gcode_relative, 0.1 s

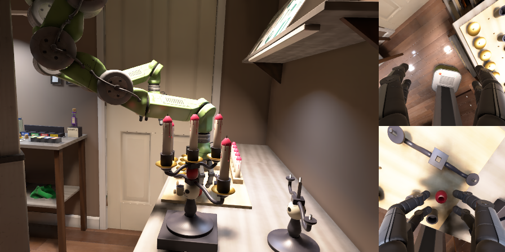R 442 -284 863, 0 0 -100, -27 -96 0, 43, tips 18 -30 146, 18 29 147, -18 30 146, -18 -30 146. L 546 181 1011, 0 0 -100, 17 -99 0, 126, tips 18 74 147, 18 -74 147, -18 -74 147, -18 74 147. Base. Camera -173 -928 1217, 65 74 -17, 76 -65 4

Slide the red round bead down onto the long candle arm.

T1 G91 G1 X0.0 Y-0.1 Z-8.0 A0.0 B0.0 C0.0 S36.1
T1 M100 (thumb) 0.0 2.7 0.0
T1 M100 (index) 0.0 -2.6 0.2
T1 M100 (middle) 0.0 -3.2 0.2
T1 M100 (ring) 0.0 3.7 0.0
